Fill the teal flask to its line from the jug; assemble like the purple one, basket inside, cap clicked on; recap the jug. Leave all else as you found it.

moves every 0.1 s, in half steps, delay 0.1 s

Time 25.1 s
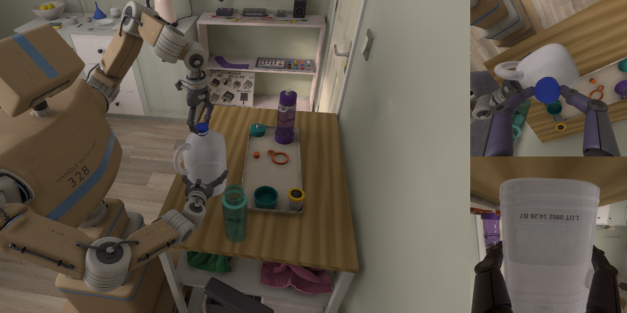C540 R469686445506521598400500506126t500425645i500571647e426650337 L470641455499600500544500590036t500524645i500472646e427570491

L496496497502390499500e502502495
L496496497502390499500e502502495
L496496497499388498500e503502496
L498496496499390498500e500502496
L498496496500390500500e501500493
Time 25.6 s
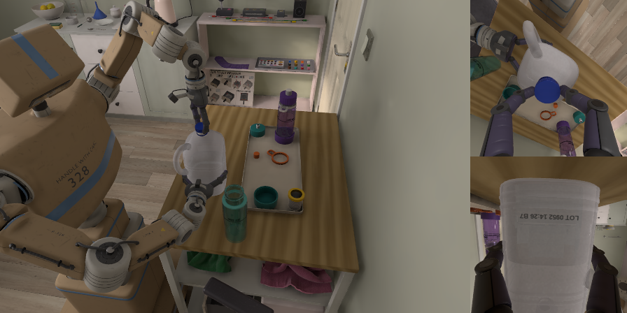C540 R469686445505521598400500506126t500425645i500571647e426650337 L470641454500600500446500584036t500524645i500472646e427570492

L498496496500390500500e503500492
L498496496500406500500e502502495
L499496498500428500500t500471487i500541480
L499496498499460498500t500487496i500519495
L499496498499488498500t500501500i500499500
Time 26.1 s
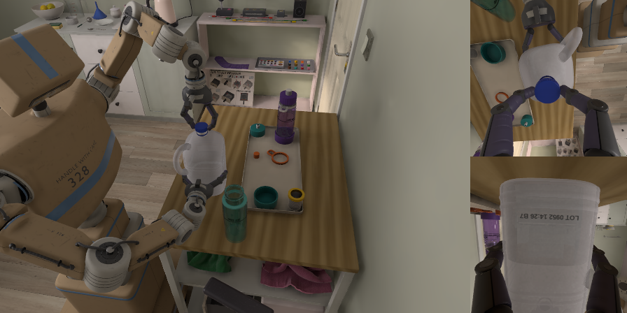C540 R469686445505521598400500506126t500425645i500571647e426650337 L470641454499600500401499516036t500525645i500472646e427570491

Lt500503500i500497500
L497498499500504500500t500504500i500495500
L497498499500520500500t500511500i500489500
L498498501500542500500t500512500i500492501
L498498501502570499500t500508500
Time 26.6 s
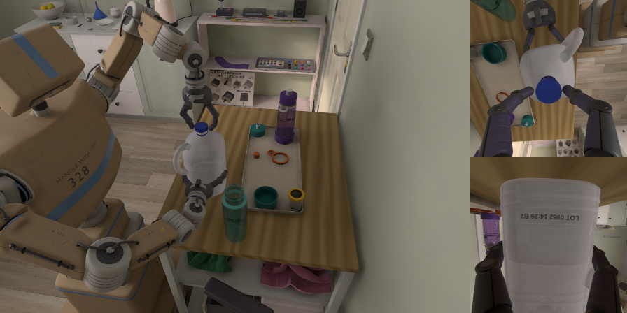C540 R469686445505521598400500506126t500425645i500571647e426650337 L470641454500600500403500525052t500534646i500465646e427570492

L496498502500594500500
L496496502500606500500
L498496501500608500500t500499500e497498495
L498498501500610500500
L500498500500612500500e504504495
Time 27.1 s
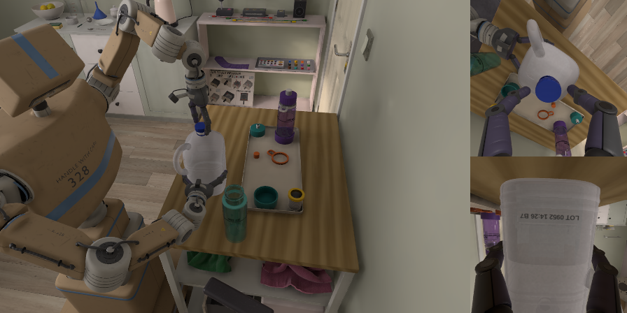C540 R469686445505521598400500506126t500425645i500571647e426650338 L470641454500600500458500591061t500539646i500462647e425568491

L500498500500612500500e506506495
L500498500500614500500e506506495
L499498498500612500500
L499498498500610500500e504504494
L497498499500610500500
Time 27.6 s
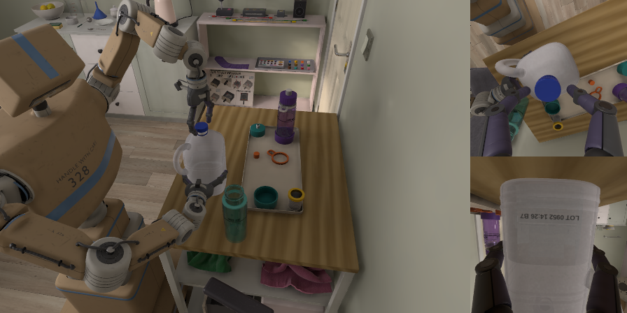C540 R469686445505521598400500506126t500425645i500571647e426650338 L471641454500600500558500582060t500538646i500462647e424567490

L499498498500608500500e506506495
L498496496499610498500
L498498496500612500500e504506495
L496498497500612500500e505506493
L496498497500612500500e506504495
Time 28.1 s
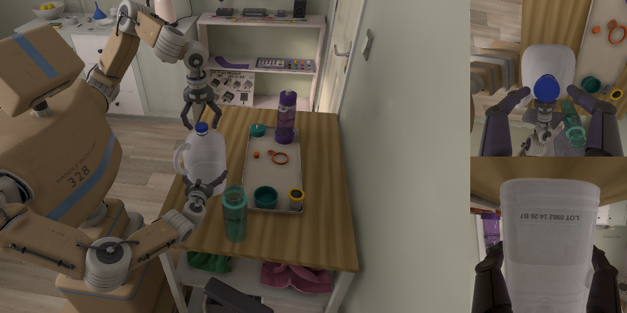C540 R469686445506521598400500506126t500425645i500571647e426650337 L471641454499600500600501494060t500538646i500462647e425568490

L497496499499610498500
L496498497499610498500e502502495
L495498498500610500500e506508495
L496498497500608500500e506506495
L497498499500592500500
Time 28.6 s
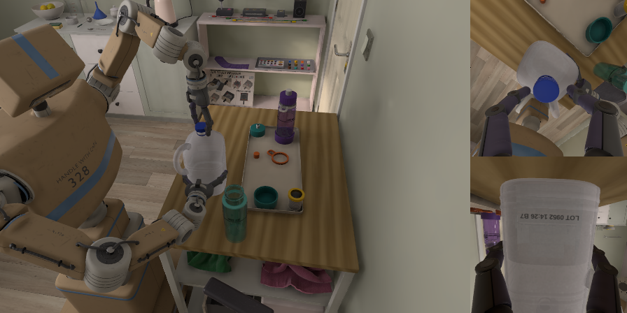C540 R469686445506521598400500506126t500425645i500571647e426650337 L471641453499600500546500411060t500538646i500462647e425568490

L496498500500570500500t500497500i500504500e503502496
Rt500526506i500463505 L496496500500542500500t500495500i500505500
L497498499500520500500t500495500i500505500
L497498499t500495500i500505500
Lt500495500i500505500
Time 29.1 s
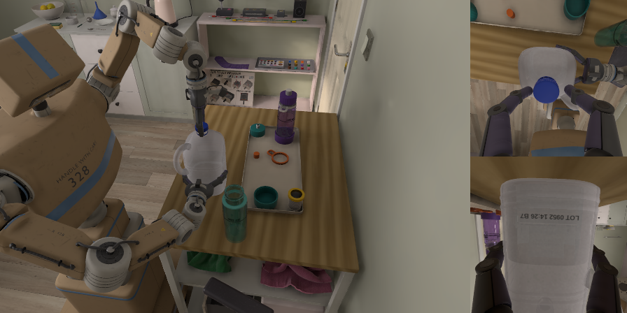C540 R469686445506521598400500506126t500425645i500571647e426650337 L471641453499600500502500400051t500534646i500466647e424568489

Lt500495500i500505500
Lt500495500i500501500
Lt500495500
Lt500495500
Lt500495500
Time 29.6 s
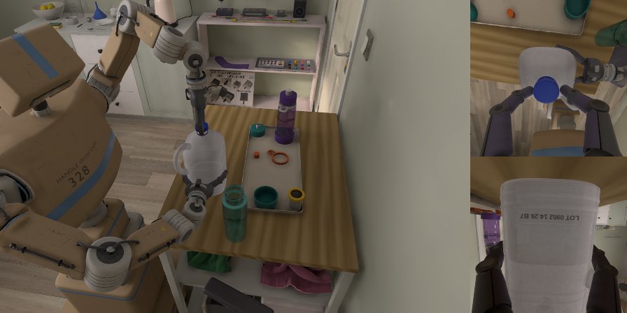C540 R469686445506521598400500506126t500425645i500571647e426650338 L471641453499600500502500400042t500526646i500468647e424568489

Lt500495500
Lt500497499i500507498
L496498497t500485494i500527492
Lt500473487i500543481
Lt500468483i500549474
L496496497t500469484i500549475
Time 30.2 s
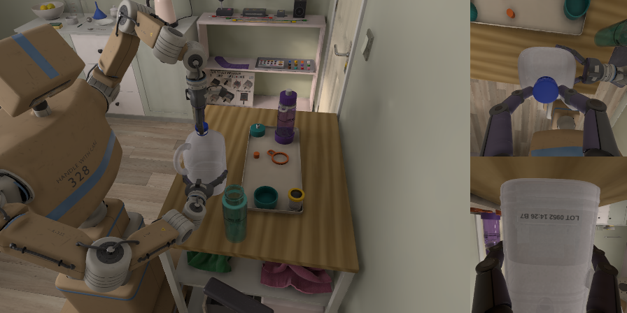C540 R469686445506521598400500506126t500425645i500571647e426650338 L471641453499600500502500400036t500522645i500469646e424568489

Lt500469484i500549475
L496496497499492498500
L497496499499468498500
L497494499500440500500
L497494499500414500500
